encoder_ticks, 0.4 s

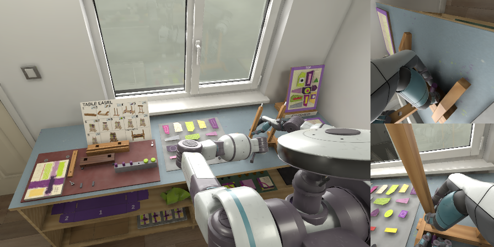R joints 64 61 -53 101 66 -34 55, 771 -256 150, 10 64 -76, 99 -13 2, 12, tips 26 42 152, 29 75 155, 5 74 154. L joints 91 6 -99 84 27 -53 -19, 743 -247 33, 78 21 -59, 6 92 40, 8, tips 24 -37 152, 24 -78 154, 9 -55 81. Torso joints 478. Base. Camera -140 383 1112, 73 -16 -67, -19 -98 2
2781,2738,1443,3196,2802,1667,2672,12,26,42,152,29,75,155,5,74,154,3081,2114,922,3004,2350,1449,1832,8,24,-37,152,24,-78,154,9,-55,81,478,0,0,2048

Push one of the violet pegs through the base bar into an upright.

2783,2737,1439,3194,2814,1663,2660,0,21,66,142,29,51,145,6,66,151,3080,2122,925,3035,2340,1427,1842,13,21,-37,153,23,-80,154,9,-54,93,478,0,0,2048
